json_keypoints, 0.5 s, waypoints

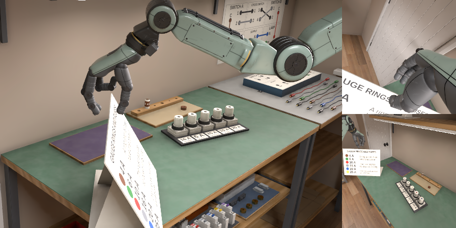R 833 -188 307, -4 2 -100, 91 -42 -4, 40, tips 19 27 149, 30 85 150, 9 86 150, -13 48 80. Base. Camera 1094 805 723, -37 -85 -38, -93 37 8
{"arm": {"points": [836.9, -189.6, 427.3, 805.5, -175.3, 308.5, 859.8, -200.1, 306.2], "thumb": [19.1, 26.8, 148.7], "index": [30.5, 85.5, 150.4], "middle": [8.6, 85.8, 150.1], "ring": [-13.3, 48.1, 79.6]}, "base": [0.0, 0.0, 0.000]}

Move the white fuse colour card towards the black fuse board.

{"arm": {"points": [862.5, -203.2, 392.3, 809.3, -178.8, 283.4, 862.1, -202.8, 268.7], "thumb": [18.8, 26.6, 148.7], "index": [30.4, 85.4, 150.4], "middle": [8.5, 86.5, 150.4], "ring": [-13.3, 48.1, 79.7]}, "base": [-0.2, 0.0, 0.000]}
